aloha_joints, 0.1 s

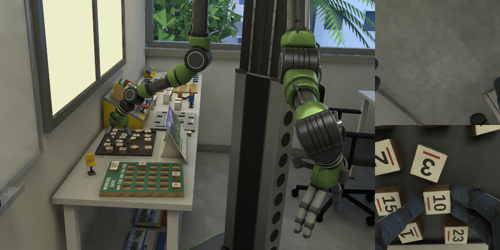R joints 57 -8 71 28 -27 140, 287 -494 32, 0 0 -100, -78 62 0, 29, tips 0 -23 146, 12 23 147, -12 22 147. L joints 41 32 53 -28 -115 -46, 442 594 234, 0 0 -100, -100 0 0, 126, tips 0 75 145, 12 -74 147, -12 -74 147. Torso joints 840. Base. Camera 1198 956 720, -64 -69 -33, -74 67 3
[0.713, 0.562, 0.925, -0.481, -2.006, -0.802, 1.00, 0.000, 0.075, 0.145, 0.012, -0.074, 0.147, -0.012, -0.074, 0.147, 0.996, -0.136, 1.231, 0.484, -0.466, 2.452, 0.23, 0.000, -0.023, 0.146, 0.012, 0.023, 0.147, -0.012, 0.022, 0.147, 0.840, 0.000, 0.000, 0.000]

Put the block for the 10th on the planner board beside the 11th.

[0.713, 0.562, 0.926, -0.481, -2.006, -0.801, 1.00, 0.000, 0.075, 0.145, 0.012, -0.074, 0.147, -0.012, -0.074, 0.147, 0.996, -0.135, 1.226, 0.487, -0.463, 2.447, 0.10, 0.000, -0.020, 0.146, 0.012, 0.021, 0.146, -0.012, 0.020, 0.146, 0.840, 0.000, 0.000, 0.000]
